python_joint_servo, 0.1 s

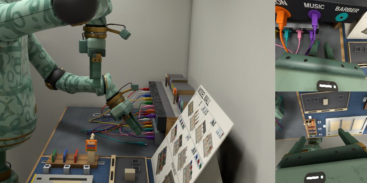R joints 114 49 -98 133 -108 104 -131, 325 -177 299, 0 0 -100, 0 -100 0, 110. L joints 35 22 -57 101 36 -80 63, 506 56 62, 61 -22 -76, -35 -94 -1, 22. Torso joints 415. Base. Camera 222 -1349 539, 19 96 -23, 98 -18 3
right.servo_j([1.993, 0.857, -1.716, 2.317, -1.887, 1.823, -2.280])
right.gripper.move(0.110)
left.servo_j([0.608, 0.386, -0.993, 1.770, 0.624, -1.405, 1.095])
left.gripper.move(0.022)
torso.move(0.415)
base.move(0.000, 0.000, 0.000)

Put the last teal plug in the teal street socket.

left.servo_j([0.612, 0.412, -1.020, 1.724, 0.624, -1.288, 1.006])
